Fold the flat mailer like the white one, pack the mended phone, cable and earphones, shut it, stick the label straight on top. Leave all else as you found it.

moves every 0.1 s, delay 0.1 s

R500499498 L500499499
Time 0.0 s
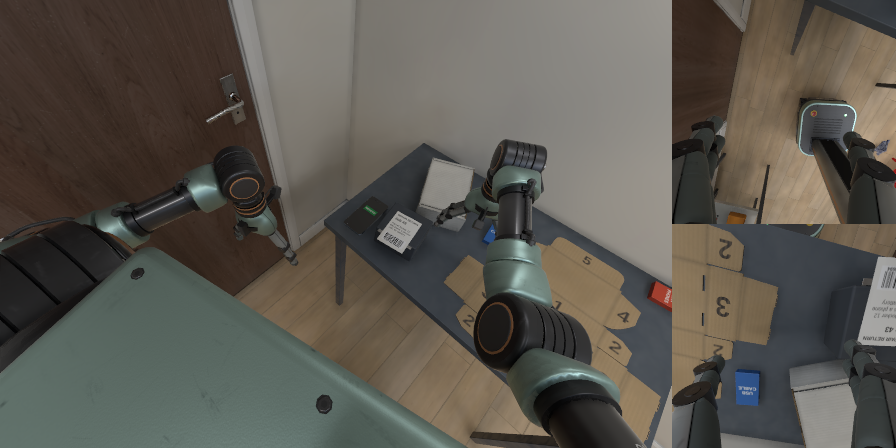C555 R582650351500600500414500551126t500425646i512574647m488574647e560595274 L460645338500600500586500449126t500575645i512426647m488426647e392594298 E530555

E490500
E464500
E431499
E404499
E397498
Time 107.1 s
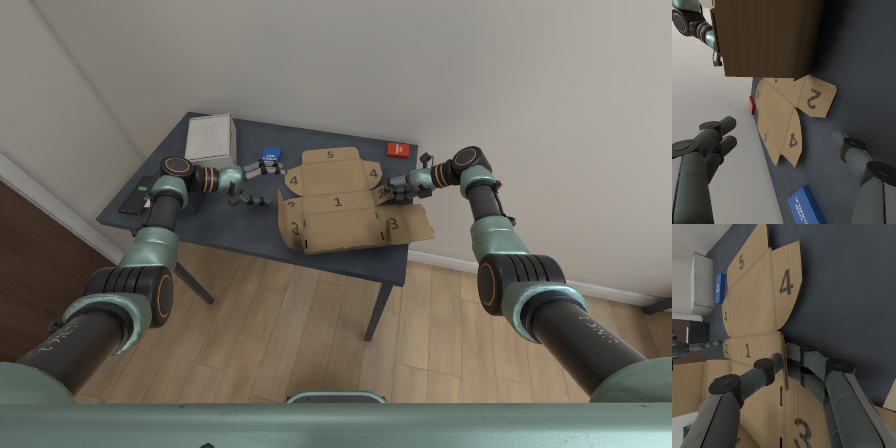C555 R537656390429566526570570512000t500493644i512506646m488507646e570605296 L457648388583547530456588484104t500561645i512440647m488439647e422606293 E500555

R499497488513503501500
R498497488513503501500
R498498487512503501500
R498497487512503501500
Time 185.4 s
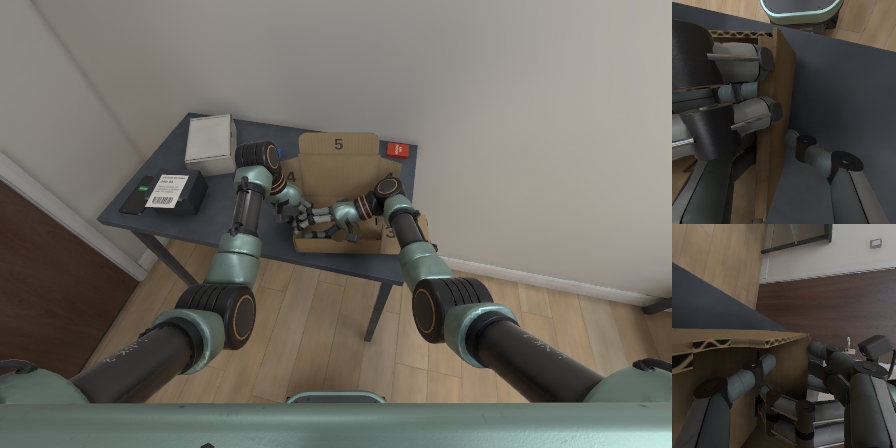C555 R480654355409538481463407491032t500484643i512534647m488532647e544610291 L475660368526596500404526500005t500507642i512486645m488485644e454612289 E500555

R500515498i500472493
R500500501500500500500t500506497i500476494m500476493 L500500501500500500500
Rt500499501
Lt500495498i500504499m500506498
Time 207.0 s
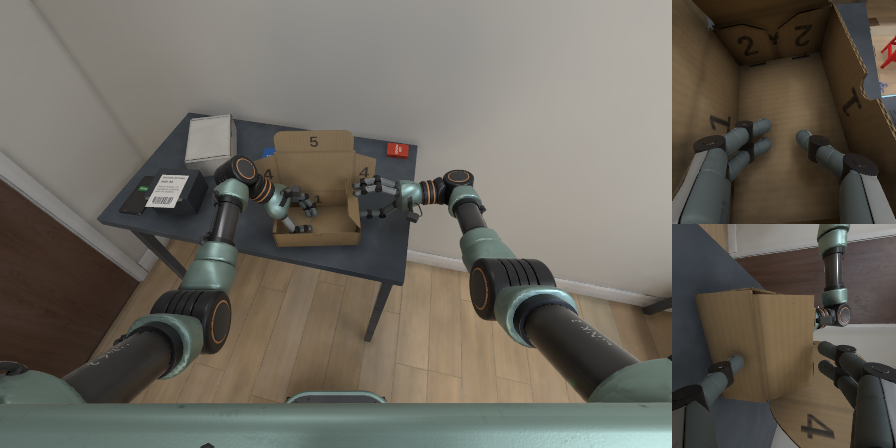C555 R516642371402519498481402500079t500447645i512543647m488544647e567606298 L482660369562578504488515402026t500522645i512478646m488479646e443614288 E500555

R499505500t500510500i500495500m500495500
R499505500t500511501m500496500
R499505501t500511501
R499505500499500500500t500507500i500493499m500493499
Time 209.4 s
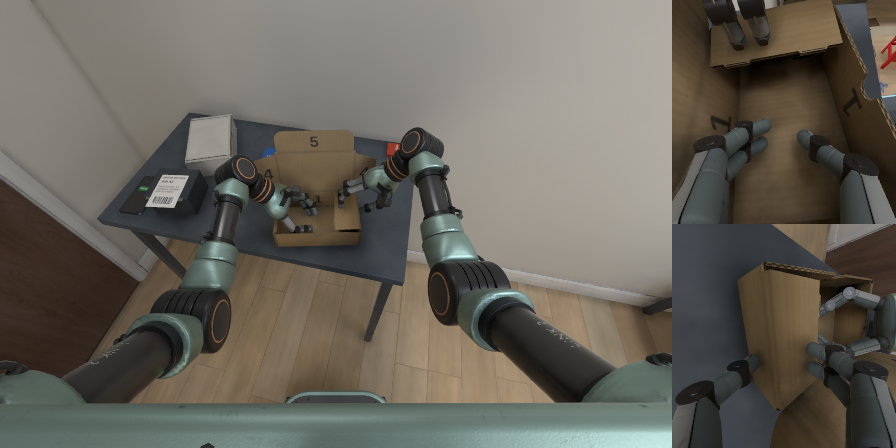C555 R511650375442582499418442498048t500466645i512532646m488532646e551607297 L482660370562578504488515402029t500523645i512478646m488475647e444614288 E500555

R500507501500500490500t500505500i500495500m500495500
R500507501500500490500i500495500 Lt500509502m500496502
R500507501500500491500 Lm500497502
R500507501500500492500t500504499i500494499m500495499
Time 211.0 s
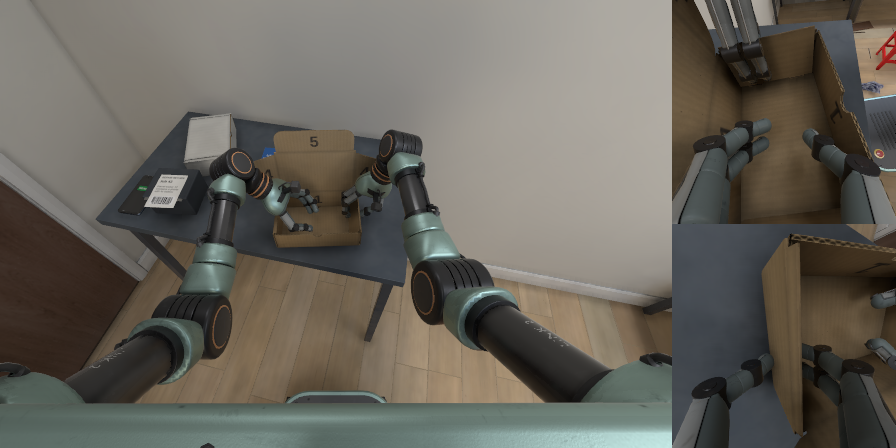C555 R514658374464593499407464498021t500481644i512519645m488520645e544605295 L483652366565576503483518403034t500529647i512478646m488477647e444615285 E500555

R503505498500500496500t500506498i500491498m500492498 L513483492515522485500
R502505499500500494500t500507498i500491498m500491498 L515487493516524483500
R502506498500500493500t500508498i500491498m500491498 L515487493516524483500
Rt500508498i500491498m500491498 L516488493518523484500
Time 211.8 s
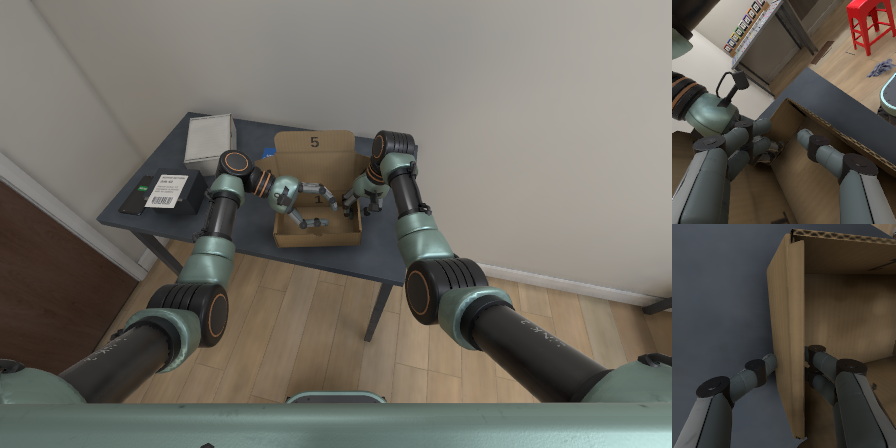C555 R514659374473596499404473498010t500486643i512513645m488514644e542604295 L496641360588546486454572448028t500523646i512478646m488478647e443613289 E500555

Rt500511496i500489496m500489496 L520501495527514486500
L520504496526513487500
Rt500513495i500488496m500488496 L519506497523511489500
L518513497517507493500
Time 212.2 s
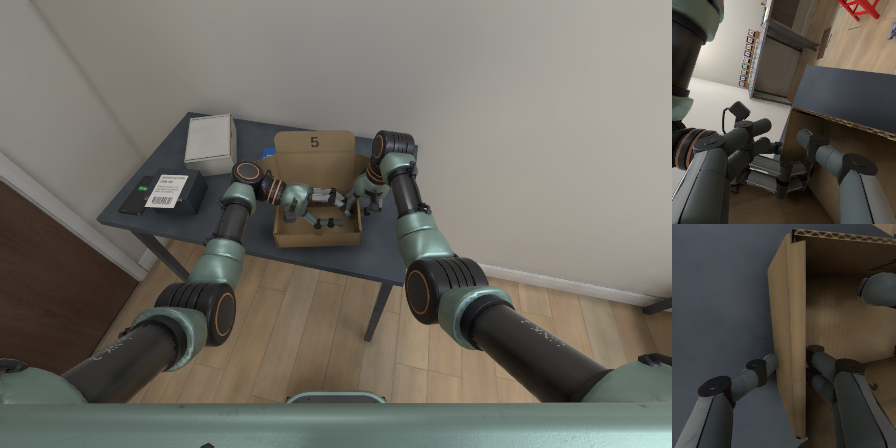C555 R514659374473596499404473498008t500487643i512512645m488512644e542604296 L504642359593533483465593487028t500523646i512478646m488478647e446612289 E500555

Rt500514494i500487495m500487495 L516516499512505496500
Rt500515494i500486495m500487495 L513516500507503498500
Rt500516493i500486494m500486494 L508511500504501499500
L504506499502500500500
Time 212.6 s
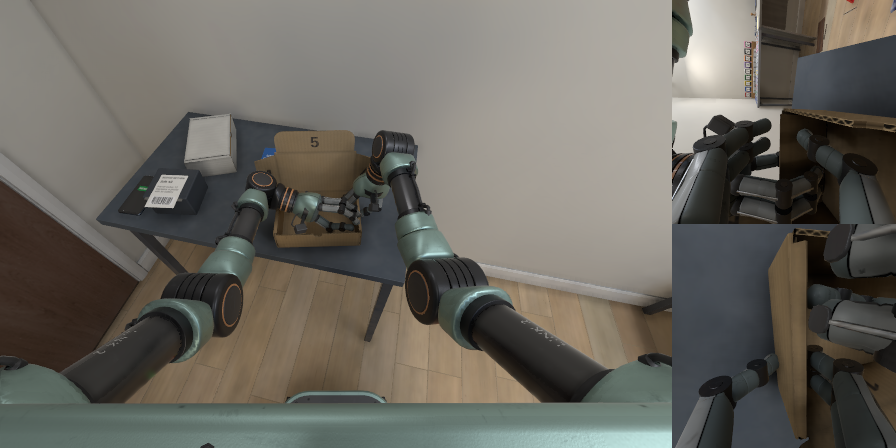C555 R514659374473596499404473498006t500488643i512511645m488511644e541604295 L510648358594530482470595503028t500523646i512478646m488478647e449610292 E500555

Rt500517493i500485494m500486494
Rt500518492m500485493
Rt500518491i500484493
R500503498500500500500
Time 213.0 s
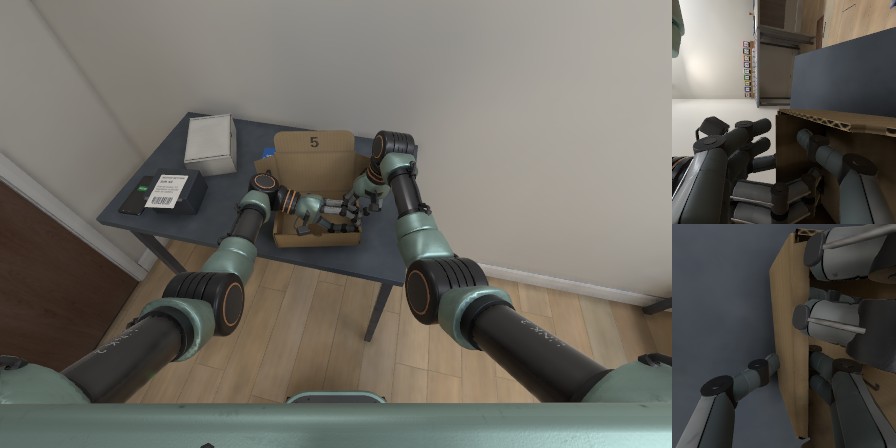C555 R515659374473596499404473498004t500489643i512510645m488510644e541604296 L511649358594530482470595504028t500523646i512478646m488478647e449609292 E500555

Rt500519490i500483492m500483492
R499502498
Rt500520490i500481491m500482492
Rt500517492i500484493m500485493 L500500500
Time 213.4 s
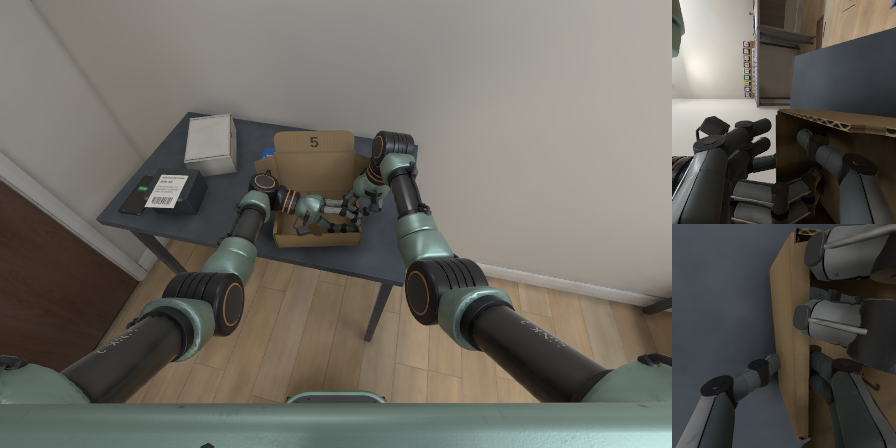C555 R514659374473596499404473498004t500489643i512510644m488510644e541604295 L511649358594531482470595504028t500523646i512478646m488478647e449609292 E500555

Rt500513494i500488495m500489495 L500502500501500500500
Rt500510496i500490496m500490496 L501505501501500501500
Rt500508498i500491497m500492497 L500508500501501502500
Rt500507498i500492497m500493497 L500508500501501503500
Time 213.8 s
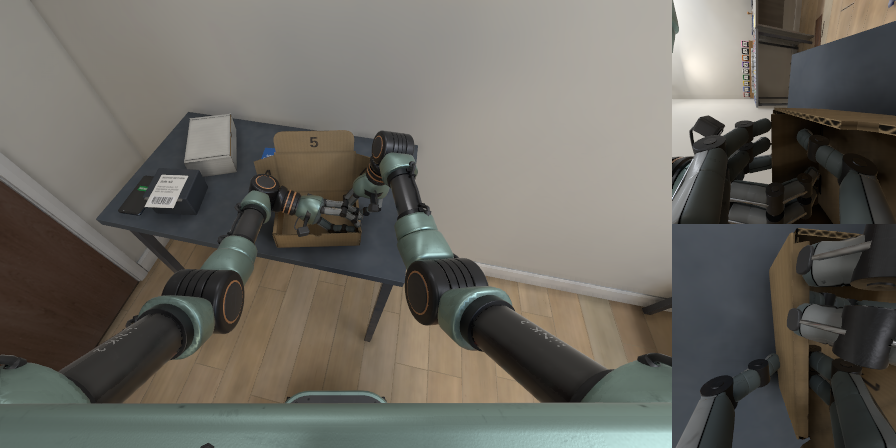C555 R514659374473596500404473498004t500488643i512510645m488510644e541604295 L511651359593531482469595505028t500523646i512478646m488478647e449609293 E500555

Rt500506498i500493497 L499509499501502504500
Rm500494498 L500511499500502505500
Rt500506498i500494498 L500513499500502505500i500507499m500506499
Rt500505498m500495498 L500513498500502505500i500510499
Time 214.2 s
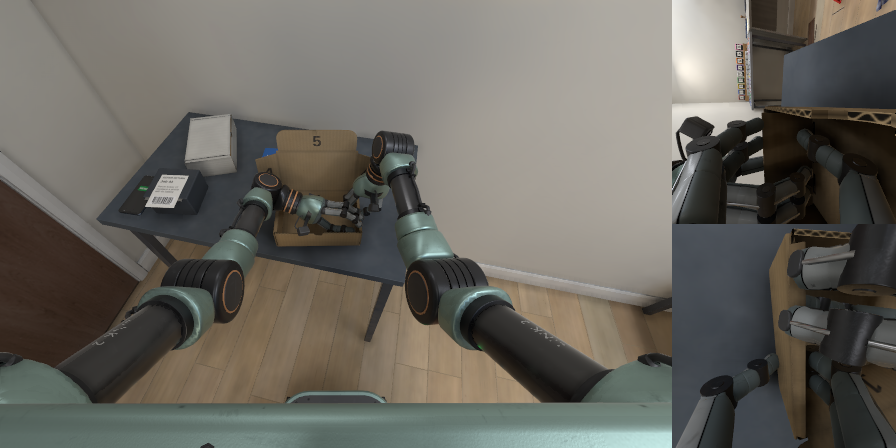C555 R515659374473596500404473498005t500488644i512509645m488510644e542604296 L511653360591535480465594507036t500523646i512469648m488470648e450606296 E500555

Ri500495498 L500512497500501504500i500514498m500512498
Rt500505499 Li500518498m500515497
Li500520497m500517497
Rm500496498 Lt500502500i500523496m500519496
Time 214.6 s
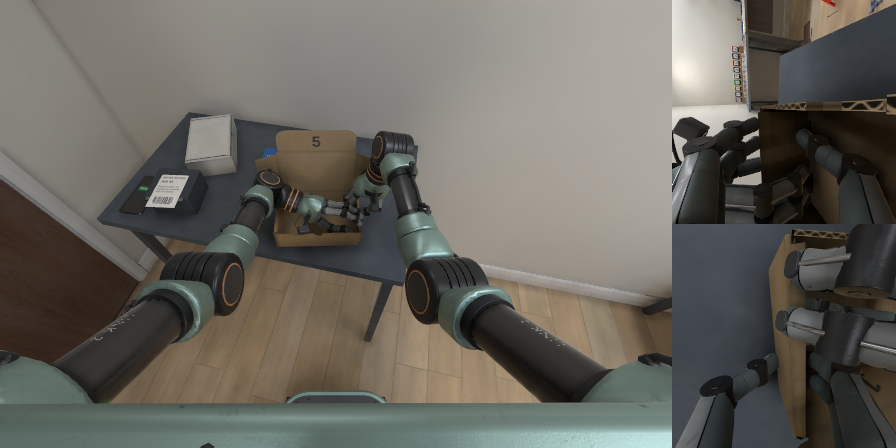C555 R515659375473596500404473498005t500487644i512510645m488510644e542604296 L511654360590537479464593508038t500522646i512466648m488468648e450604299 E500555

L501512497i500525495m500520495
L501514497i500527495m500522495
L501517497i500528494m500523495
L501518496i500530493m500524494
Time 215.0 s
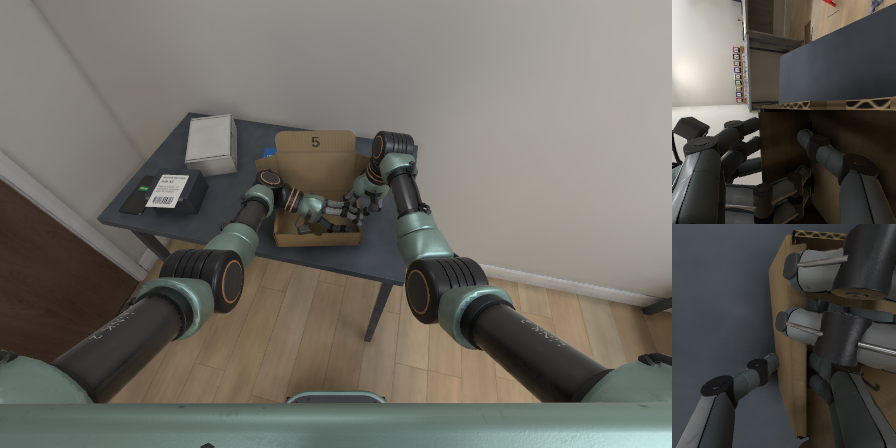C555 R515659375473596500404473498005t500487644i512510645m488510645e542604297 L511654361591536479465593509038t500523646i512467648m488469648e450603300 E500555

L500518496i500532491m500526493
L499518496499499503500i500534491m500527493
L498518495i500536490m500527492
L497518495t500501499i500537488m500528491
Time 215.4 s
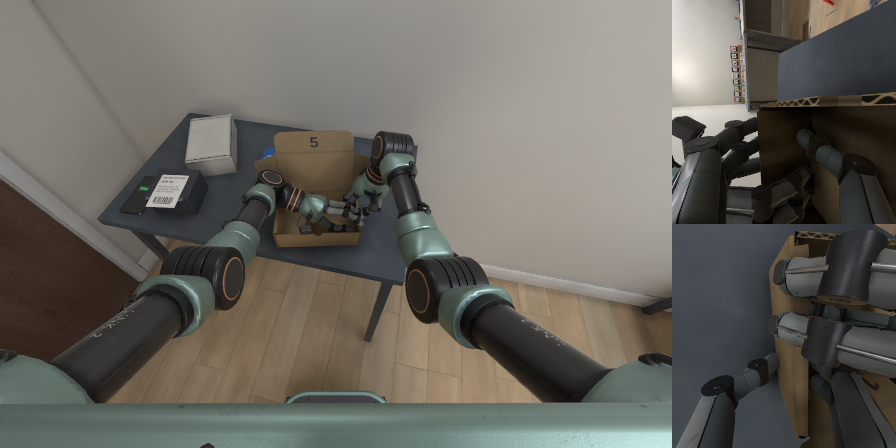C555 R514659375473596500404473498005t500488644i512510645m488511645e541604297 L511654361590538480463592509036t500523646i512467648m488472648e450602301 E500555

Li500538487
Ri500493498m500493498 Li500540486m500528490
Li500540485m500528490
Li500541484
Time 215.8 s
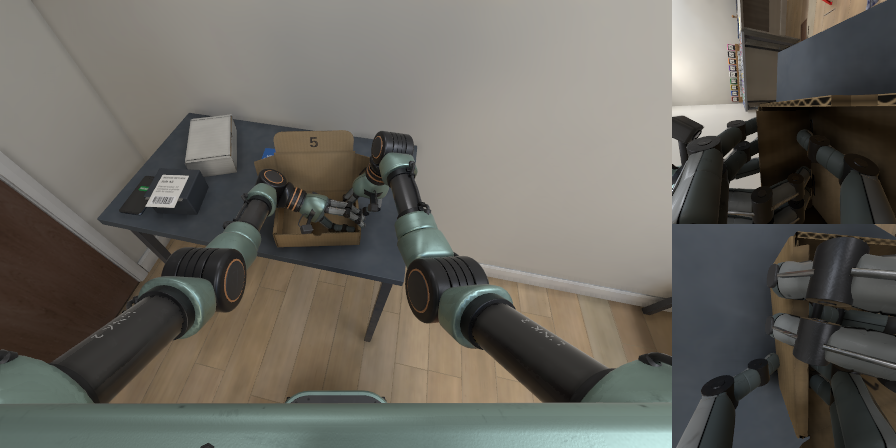C555 R514659376473596500404473498005t500488644i512510646m488511645e541604298 L512655362590540480461592509034t500523645i512469648m488474647e450603301 E500555

Li500542483m500528489
Lt500501501i500544482m500529489
Rt500504499m500495498 Li500544481
Ri500494498 Li500544480m500529488
Rt500503499i500495498 Li500545479m500530488
Rm500496498
Lm500531487
Lt500502502
Lm500532487
Lm500532486
L494518494500499499500m500533486
hold
Lm500533485
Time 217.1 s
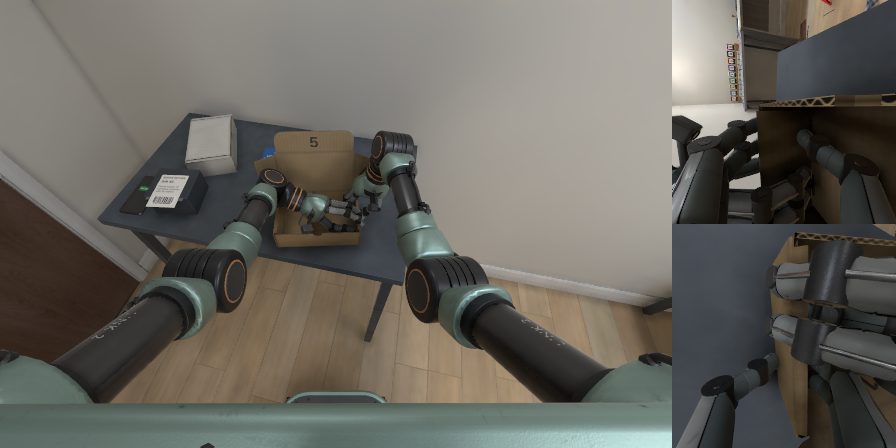C555 R514659376473596500404473498006t500487644i512510646m488511645e541604298 L512655362589540480461591509033t500523645i512470648m488475647e451603300 E500555

Lm500534485
hold
Lm500535484
Lt500502503
hold
Lm500536483
hold
Lm500537482
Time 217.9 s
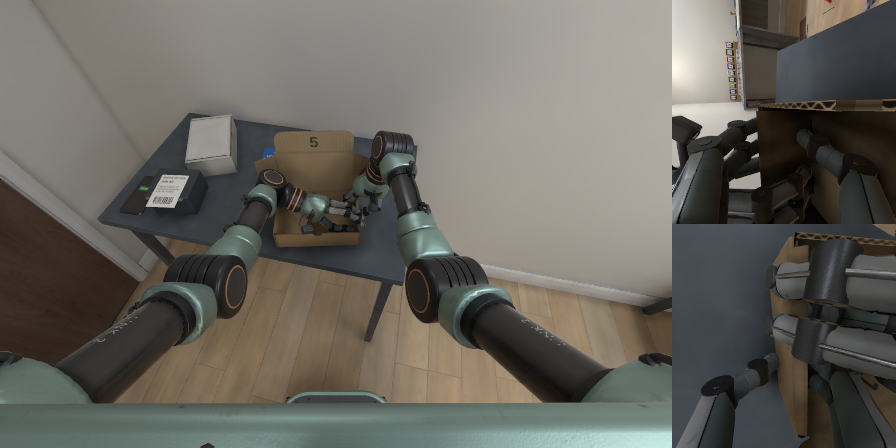C555 R514659376473596500404473498006t500487644i512510646m488510645e541604298 L512654362589541481460591509033t500523646i512469648m488475647e451604299 E500555

Rt500508497i500491496m500492497 L494513495499500498500
Rt500517492i500484492m500485493 L495501494498499495500t500503502
Rt500525487i500478488m500479489 L495490494498498492500m500537481
L494487494498498491500t500498501
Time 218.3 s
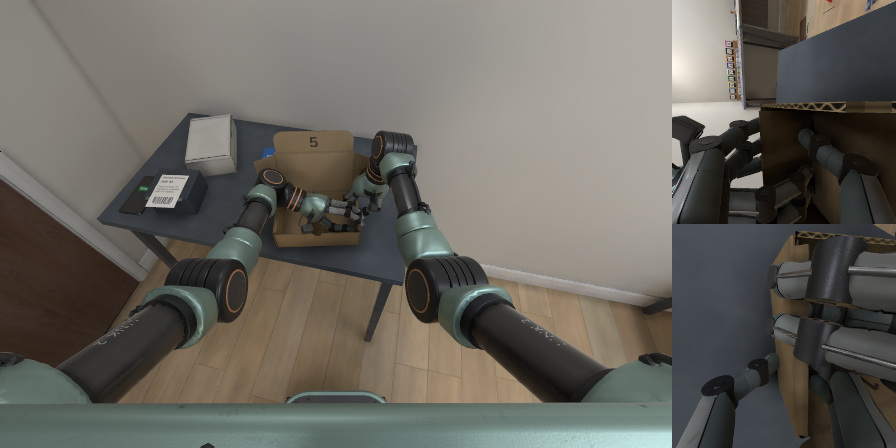C555 R514659375473596500404473498004t500488644i512510645m488510645e541604297 L512653361590541482460591508033t500527647i512474648m488478647e450606296 E500555

Rt500522488i500477488m500479489 L496487494498499490500t500492500m500529482
Ri500476487 L497491495t500483499i500528483m500524485
L498494496t500478497i500522486m500518489
Lt500478496i500514491m500510494
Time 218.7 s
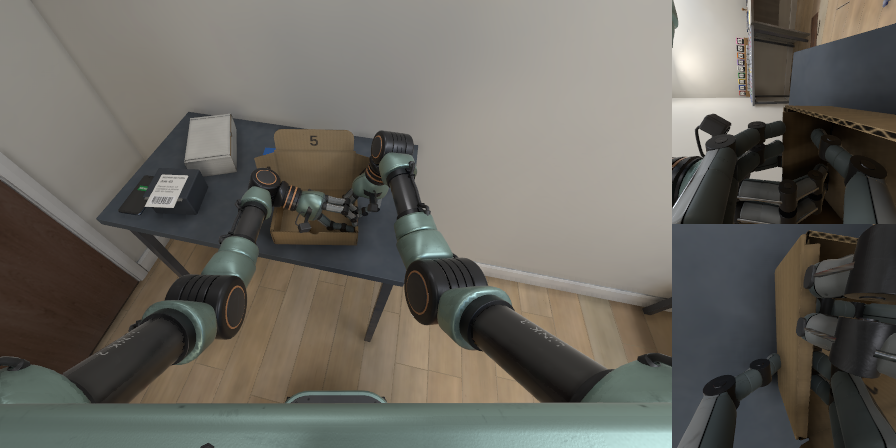C555 R514659374473596499404473498003t500490644i512511646m488510645e541604296 L511647360593534484466594505024t500537649i512496640m488496639e450610291 E500555

Lt500481495i500494504m500506496
L502500497500500498500t500487495i500475513m500497501
Li500473513m500480510
Lt500498499i500480508m500477511
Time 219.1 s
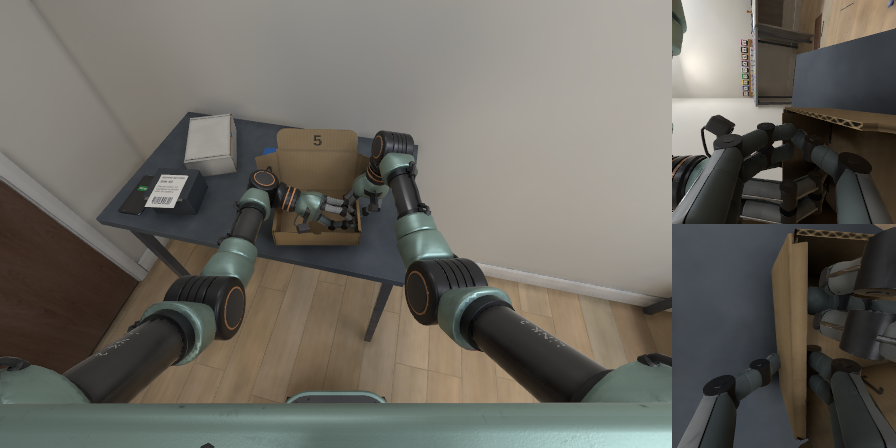C555 R514659374473596499404473498003t500490644i512510645m488510645e541604295 L511647359593532483468595505000t500516644i512499639m488502636e450611291 E500555

Lt500502500i500489503m500482507
Lt500504501
L500500499t500506502
Lt500506502
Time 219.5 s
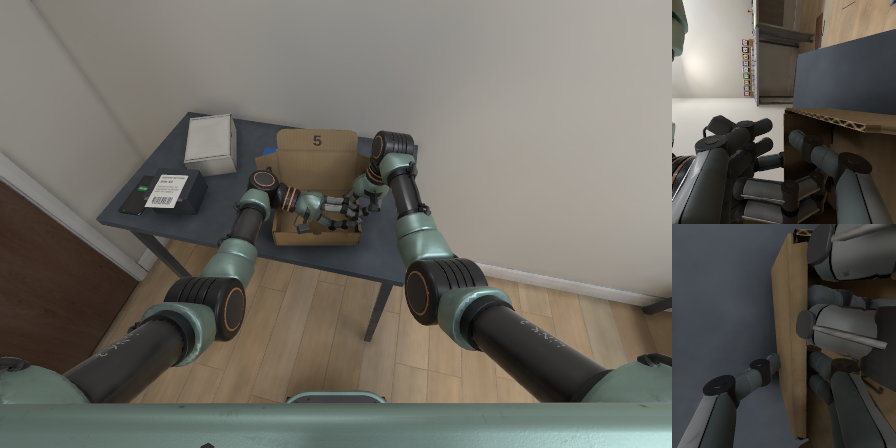C555 R514659374473596500404473498003t500490644i512510645m488510645e541604295 L511647359593532484469595505018t500515643i512479647m488480646e450611291 E500555

Lt500506502
Lt500505501
Lt500504501
hold
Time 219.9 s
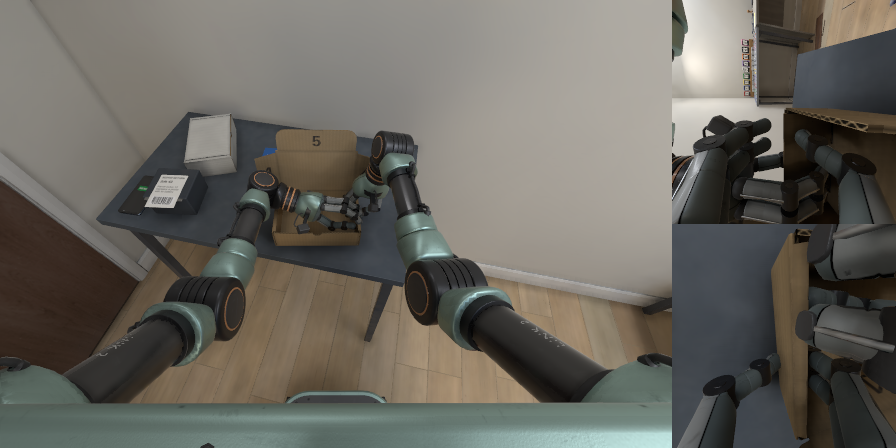C555 R514659374473596500404473498003t500490644i512510645m488510645e541604295 L511647359593531483469595505026t500522645i512478647m488479646e450611291 E500555

Lt500501500
Rt500518491i500481490m500482491 L500501499
Rt500513494i500484492m500486493 L498505500500501500500
Rt500510496i500486494m500488495 L497508500500502500500
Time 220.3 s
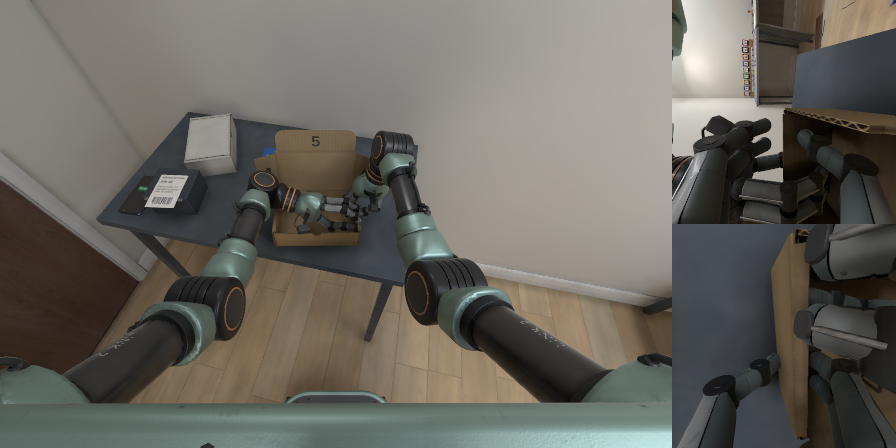C555 R514659374473596500404473498003t500490644i512510645m488510645e541604295 L511648359593531483469595505028t500524645i512478647m488479646e450611291 E500555

Rt500509497i500488495m500489496 L498508500501502502500
Rt500507498m500490496 L499509499501502503500
Rt500507498 L500509499501502504500
Rt500506498i500489495m500491496 L500509499501502505500
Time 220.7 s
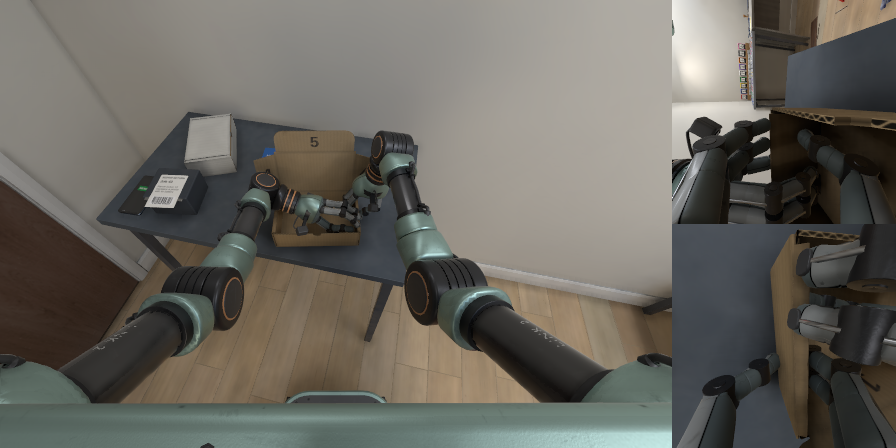C555 R514659374473596500404473498004t500488644i512510645m488510645e541604295 L510651359592534481467594507030t500524645i512477647m488477647e449608294 E500555

L500511499501502505500
Rt500506498i500490496m500492497 L499511499500502505500i500505499m500506499
Ri500491496 Li500508499m500509499
Rt500506498 Li500511498m500512498
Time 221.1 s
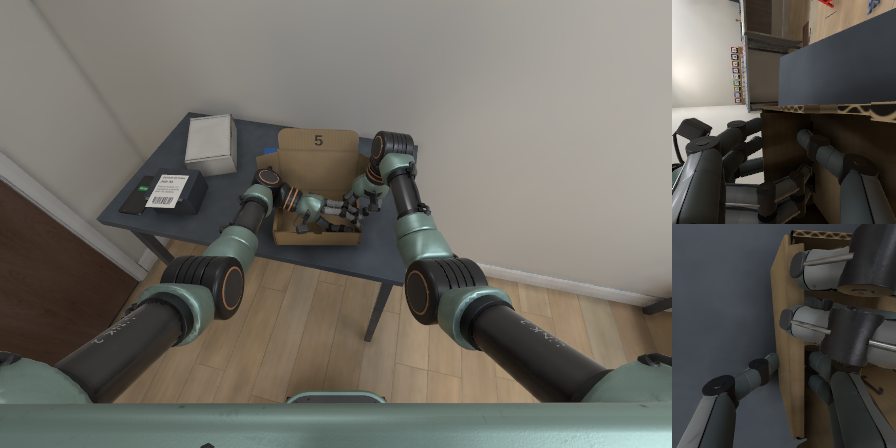C555 R514659375473596500404473498005t500488645i512510645m488510645e542604296 L510653360590538478463592509036t500523645i512470647m488469648e450605298 E500555

Li500513498m500514497
Rm500493497 Li500515498m500516497
Rt500505498 L501509498i500516497m500517496
L501512498i500517497m500519496
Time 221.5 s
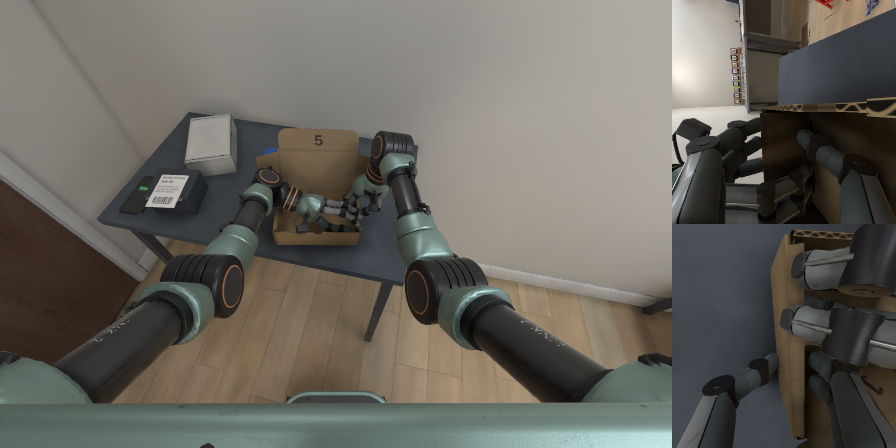C555 R514659375473596500404473498005t500488645i512510645m488510645e542604296 L510653360590538478463592509036t500523645i512471647m488470648e450604298 E500555

L501515497i500518497m500520496
L501517497i500520496m500522495
L501517497i500521496m500523494
L502518497t500502501i500522496m500525494
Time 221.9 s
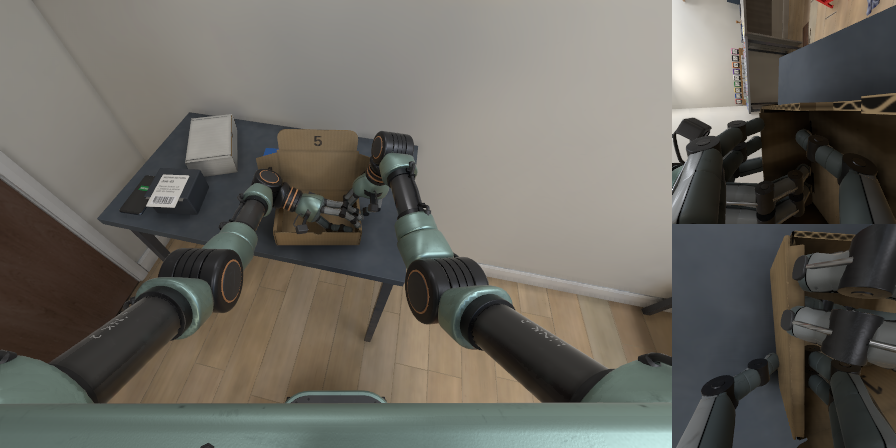C555 R515659375473596500404473498005t500488644i512510645m488510645e542604297 L510654361590537478464593510034t500522645i512471647m488469648e450603300 E500555

R502503499 L502518497i500523495m500527493
L502519497t500503501i500525495m500528492
Li500526494m500530491
Lt500503500i500528493m500532490
